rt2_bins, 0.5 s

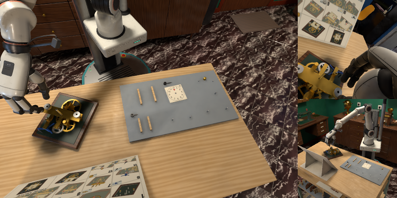R 427 -455 114, 1 0 -100, 63 -77 0, 30, tips 21 41 176, 34 92 178, 9 92 178, -14 57 94, -31 56 85. Base. Camera 870 -300 661, -38 30 -87, 55 83 5

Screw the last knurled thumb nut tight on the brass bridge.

0 129 130 126 128 128 125 198 128 128 128 128 128 128 128 128 128 128 128 128 128 128 128 128 128 128
